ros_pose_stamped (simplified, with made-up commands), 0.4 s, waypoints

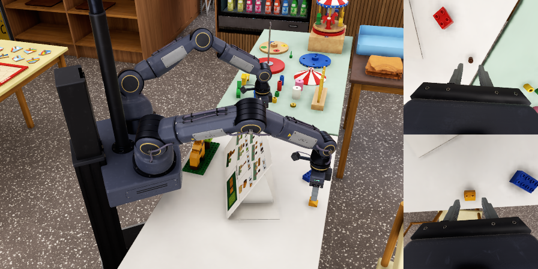R 595 -393 58, -1 1 -100, 62 79 0, 52. L 628 125 77, 0 1 -100, 34 94 1, 36. Base. Camera -112 -1301 1118, 24 78 -58, 94 -33 -5
right_pose: {position: {x: 0.5953, y: -0.3932, z: 0.0582}, orientation: {x: -0.327, y: -0.945, z: -0.001, w: 0.004}}
right_gripper: {position: 0.0516}
left_pose: {position: {x: 0.6280, y: 0.1246, z: 0.0773}, orientation: {x: -0.172, y: -0.985, z: -0.004, w: 0.002}}
left_gripper: {position: 0.0356}
base: {forward: 0.0000, left: 0.0000, turn_left: 0.000}

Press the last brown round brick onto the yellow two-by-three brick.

right_pose: {position: {x: 0.5935, y: -0.3935, z: 0.0530}, orientation: {x: -0.344, y: -0.939, z: -0.002, w: 0.005}}
left_pose: {position: {x: 0.6306, y: 0.1244, z: 0.0530}, orientation: {x: -0.146, y: -0.989, z: -0.005, w: 0.002}}
